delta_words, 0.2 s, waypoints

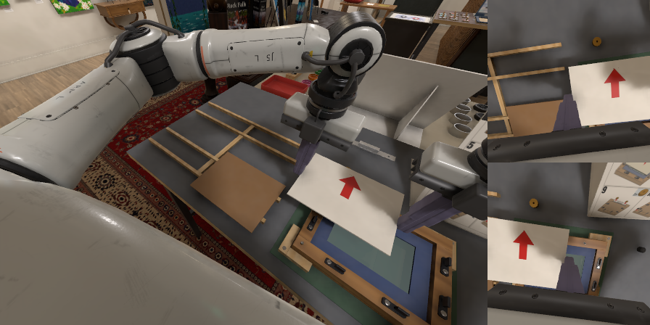R 311 337 130, 1 100 0, 79 -1 -61, 0. L 135 339 267, -2 100 1, 80 2 -61, 0. Base. Camera 421, 0 77 64, 100 0 0

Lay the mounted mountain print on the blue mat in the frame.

R right 19 up 1 near 44 tipleft 1 L right 26 up 1 near 50 tipnear 1 tipright 1 B500500500
